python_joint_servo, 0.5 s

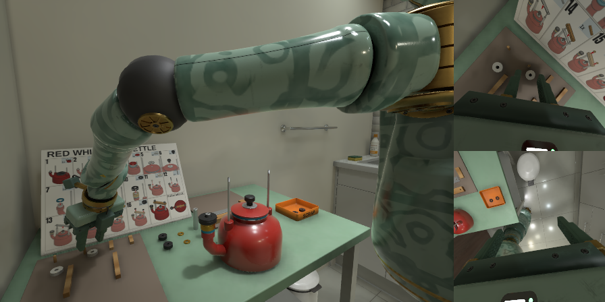R joints 163 51 -138 111 -87 108 -172, 381 -297 410, 3 0 -100, -1 -100 0, 110. L joints 88 60 -120 57 -98 42 22, 551 599 52, 38 20 -90, 48 -88 1, 34. Torso joints 393. Base. Camera -42 570 345, 83 -54 -13, -54 -84 0
right.servo_j([2.846, 0.899, -2.403, 1.934, -1.517, 1.877, -3.000])
right.gripper.move(0.110)
left.servo_j([1.541, 1.045, -2.088, 0.997, -1.710, 0.729, 0.380])
left.gripper.move(0.034)
torso.move(0.393)
base.move(0.000, 0.000, 0.000)

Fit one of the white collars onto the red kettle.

right.servo_j([2.850, 0.898, -2.402, 1.931, -1.516, 1.882, -3.003])
left.servo_j([1.566, 0.997, -2.134, 0.959, -1.721, 0.753, 0.489])
torso.move(0.392)
